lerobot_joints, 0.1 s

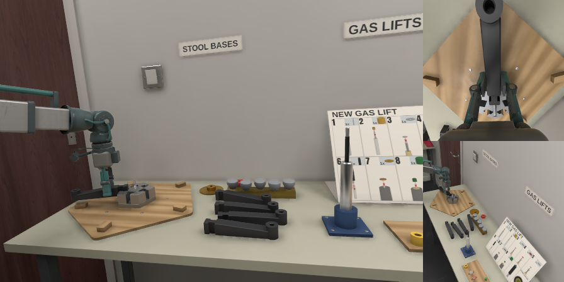R joints 56 80 75 69 0 -80 48, 386 -491 61, 0 0 -100, 97 -23 0, 27. Torso joints 662. Base. Camera -498 -563 343, 93 -32 -17, -33 -94 -7
{"j1.pos": 55.6, "j2.pos": 80.2, "j3.pos": 75.4, "j4.pos": 69.4, "j5.pos": -0.1, "j6.pos": -80.3, "j7.pos": 47.8, "grip.pos": 28, "t1.pos": 661.6, "forward.pos": 0.0, "left.pos": 0.0, "turn_left.pos": 0.0}

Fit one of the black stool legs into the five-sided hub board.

{"j1.pos": 55.6, "j2.pos": 78.8, "j3.pos": 76.9, "j4.pos": 70.9, "j5.pos": 0.0, "j6.pos": -79.0, "j7.pos": 47.7, "grip.pos": 1, "t1.pos": 661.7, "forward.pos": -0.1, "left.pos": -0.2, "turn_left.pos": 0.0}
